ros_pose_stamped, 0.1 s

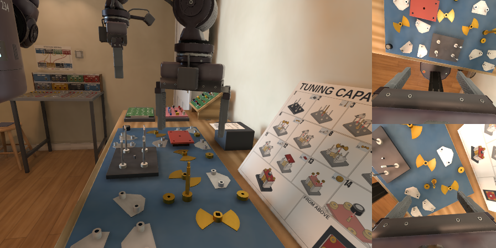R 503 -198 1028, 0 0 -100, 85 -53 0, 110. L 371 58 1116, 0 0 -100, 0 -100 0, 110. Base. Camera 380 -562 1148, 29 91 -29, 96 -29 4
right_pose: {position: {x: 0.5031, y: -0.1982, z: 1.0283}, orientation: {x: 0.875, y: 0.485, z: -0.001, w: 0.001}}
right_gripper: {position: 0.1100}
left_pose: {position: {x: 0.3713, y: 0.0575, z: 1.1158}, orientation: {x: -1.000, y: 0.000, z: 0.001, w: 0.001}}
left_gripper: {position: 0.1100}
base: {forward: 0.0000, left: 0.0000, turn_left: 0.000}

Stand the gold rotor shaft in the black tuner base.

right_pose: {position: {x: 0.5031, y: -0.1978, z: 1.0086}, orientation: {x: 0.875, y: 0.485, z: -0.002, w: 0.001}}
right_gripper: {position: 0.0700}
left_pose: {position: {x: 0.3714, y: 0.0575, z: 1.1158}, orientation: {x: -1.000, y: 0.000, z: 0.001, w: 0.001}}
base: {forward: 0.0001, left: -0.0001, turn_left: 0.000}
